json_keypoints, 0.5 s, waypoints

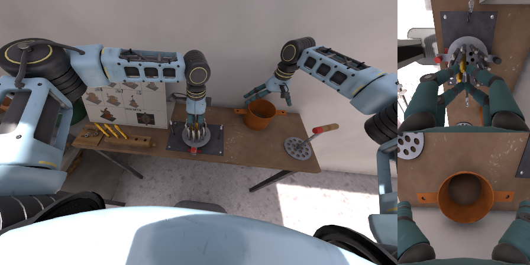R 594 -244 935, 1 0 -100, -7 100 0, 112, tips 19 -91 115, 19 94 113, -19 94 113, -19 -93 114. L 443 54 945, -2 0 -100, 100 0 -2, 6, tips 18 9 130, 19 -12 131, -19 -4 130, -19 6 130. Base. Head 7 57. Camera 124 8 1368, 53 6 -84, 12 -99 0
{"right": {"points": [593.6, -244.6, 1055.2, 598.7, -309.9, 935.0, 589.8, -178.5, 935.3], "thumb": [18.6, -91.3, 115.2], "index": [18.6, 93.7, 113.4], "middle": [-18.6, 94.3, 112.9], "ring": [-18.6, -93.3, 113.6]}, "left": {"points": [446.0, 54.2, 1064.9, 455.9, 54.5, 944.6, 430.4, 54.4, 945.2], "thumb": [18.4, 9.4, 130.2], "index": [18.6, -12.3, 130.9], "middle": [-18.6, -4.5, 130.0], "ring": [-18.6, 6.4, 130.0]}, "base": [0.0, 0.0, 0.000], "head": [0.119, 1.002]}

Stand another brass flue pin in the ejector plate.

{"right": {"points": [593.6, -244.6, 1055.1, 598.7, -310.1, 935.0, 589.8, -178.7, 935.2], "thumb": [18.6, -94.1, 112.5], "middle": [-18.6, 93.8, 113.4], "ring": [-18.6, -93.9, 113.2]}, "left": {"points": [446.1, 55.0, 1068.6, 462.0, 55.4, 948.2, 424.6, 55.2, 949.1], "thumb": [18.4, 16.2, 130.5], "index": [18.6, -18.9, 131.1], "middle": [-18.6, -13.0, 130.4], "ring": [-18.6, 13.8, 130.3]}, "base": [0.1, -0.1, 0.000]}
